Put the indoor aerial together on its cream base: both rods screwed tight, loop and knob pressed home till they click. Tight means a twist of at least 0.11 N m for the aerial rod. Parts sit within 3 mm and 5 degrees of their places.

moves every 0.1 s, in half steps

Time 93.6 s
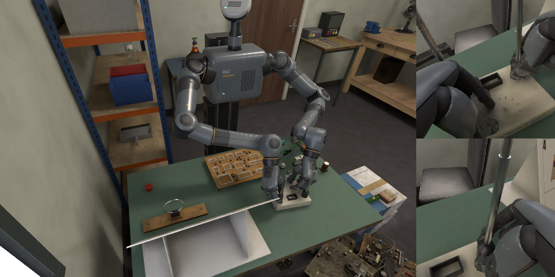C539 R571683384544588480447507416004t516534622i525563624m506545563r486544557e476626429 L589684402458591503488491599007t516471624i525438625m506456575r487460566e643641508

R499500499
Li500501500
Lt499502500
Rt510529487i498469484 Lt500501500
R499498499t505515495i499484494
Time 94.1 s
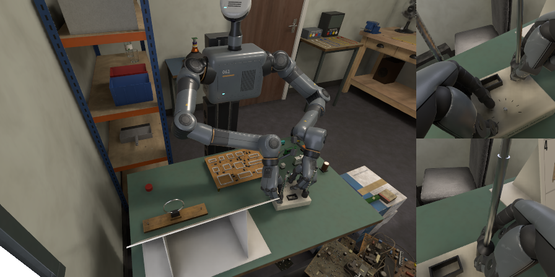C539 R571683384544588480447507416004t516533622i525563624m506545563r486544557e475626429 L589684402458591503488491599007t515471624i525439625m506456575r487460566e643641508

R496496499t499500500i500500501 Lt501500500
R497494500t500499500i500501500 Lt501499500
R497494500t501499500i500501500
R492496500500492500500t501499499i500501499 Lt501498500
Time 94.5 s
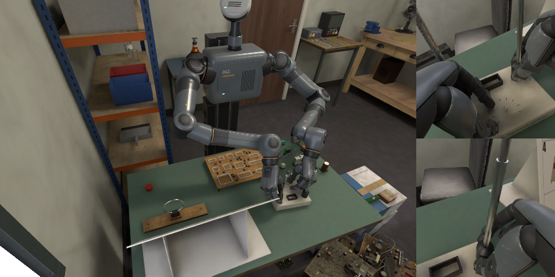C539 R570682384544588480447507416009t515530623i525566625m506545563r486544557e475626429 L589684402458591503488491599007t516471624i525439625m506456575r487460566e643641508

R483496501500480500500t501498499i500502499 Lt501498499
R475498501500472500500t501494500i501504500m500499505r500498504 Lt501498499
R472500501501468499500t501493501i501505501m500500506r500497506e444476503 Lt501498499
R476502508501466499500t500495501i500503501m500501507r500498507e448476504 Lt501497499
